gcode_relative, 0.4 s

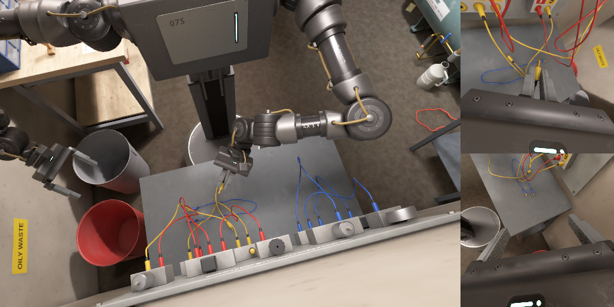R 343 -461 290, 45 59 -67, 89 -29 34, 110. L 446 -49 229, 50 -52 -70, -51 -82 25, 10. Base. Camera 649 -33 1078, -33 4 -94, 22 97 -4

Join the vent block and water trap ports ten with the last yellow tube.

T2 G91 G1 X-23.9 Y-33.3 Z89.0 A-0.7 B-2.9 C-13.2 S0.5
